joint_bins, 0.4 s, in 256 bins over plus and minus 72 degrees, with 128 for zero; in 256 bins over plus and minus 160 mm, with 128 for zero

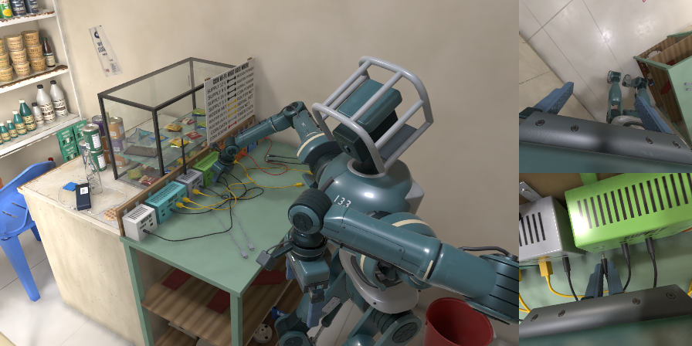R joints 70 100 -103 83 81 -36 38, 313 -705 827, 30 -30 -91, -71 -70 0, 10. L joints -6 124 36 120 -47 94 -135, 307 281 1174, 0 0 -100, 0 -100 0, 110. Torso joints 391. Base. Camera 542 783 1800, -23 -81 -53, -96 27 2

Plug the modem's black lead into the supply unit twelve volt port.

128 125 128 123 132 128 124 0 128 128 128 128 128 128 128 255 128 128 128 128
